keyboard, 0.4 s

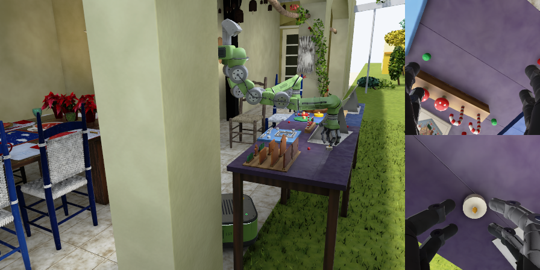R 781 596 1830, 0 100 0, -29 0 96, 41, tips 18 -29 146, 18 28 146, -18 28 146, -18 -29 146. L 722 519 2392, 0 100 0, -4 0 100, 126, tips 18 74 147, 18 -74 147, -18 -74 147, -18 74 147. Base. Camera 1447, -1 27 96, 100 4 0

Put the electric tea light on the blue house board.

R> d1 f25 w4 x8 thumb 0 4 0 index 0 -4 0 middle 0 -4 0 ring 0 5 0
